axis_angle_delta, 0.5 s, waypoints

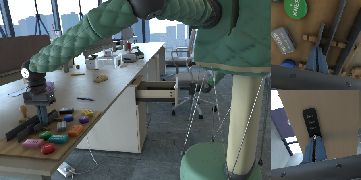R 450 -250 605, 87 49 0, 0 0 -100, 4. L 399 972 792, -1 0 -100, 87 49 0, 2. Base. Camera -412 1295 1140, 64 -71 -29, -75 -66 -5

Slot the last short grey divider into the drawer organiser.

right position: -0.1 0.0 0.0; rotation: 0.97 -0.23 -0.05 0.1; gripper: 0.0
left position: 0.0 -1.4 4.1; rotation: 0.72 -0.69 -0.03 0.1; gripper: 0.0
base: 0.0 0.0 0.0
